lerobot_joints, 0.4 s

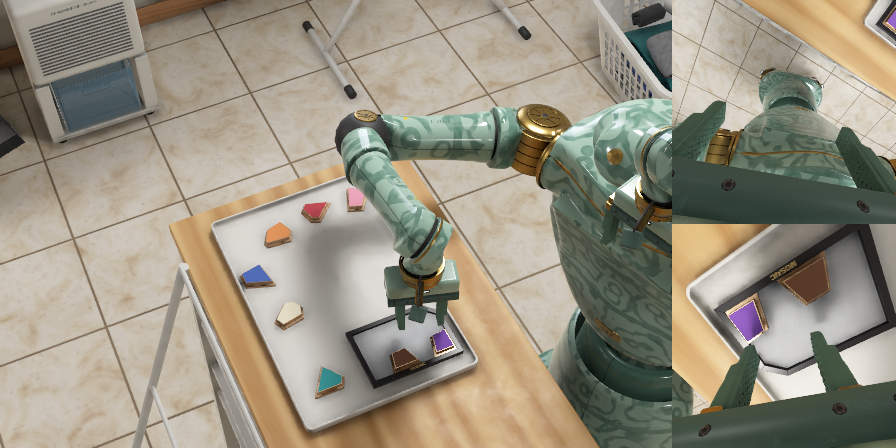R joints 122 36 -82 107 -120 127 -28, 504 -141 50, 0 1 -100, 83 -56 0, 52. L joints 165 29 -81 95 -95 151 -158, 330 115 300, 0 0 -100, 0 -100 0, 110. Torso joints 151. Camera 1222 577 1530, -39 -50 -77, -76 65 -4
{"right_j1.pos": 121.6, "right_j2.pos": 36.2, "right_j3.pos": -81.8, "right_j4.pos": 106.9, "right_j5.pos": -119.8, "right_j6.pos": 126.7, "right_j7.pos": -27.7, "right_grip.pos": 47, "left_j1.pos": 164.9, "left_j2.pos": 28.5, "left_j3.pos": -81.4, "left_j4.pos": 95.5, "left_j5.pos": -94.5, "left_j6.pos": 150.7, "left_j7.pos": -157.9, "left_grip.pos": 100, "t1.pos": 151.4}

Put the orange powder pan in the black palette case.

{"right_j1.pos": 126.1, "right_j2.pos": 50.8, "right_j3.pos": -87.3, "right_j4.pos": 105.4, "right_j5.pos": -120.2, "right_j6.pos": 128.3, "right_j7.pos": -41.4, "right_grip.pos": 47, "left_j1.pos": 164.9, "left_j2.pos": 28.5, "left_j3.pos": -81.4, "left_j4.pos": 95.4, "left_j5.pos": -94.6, "left_j6.pos": 150.8, "left_j7.pos": -158.0, "left_grip.pos": 100, "t1.pos": 151.4}
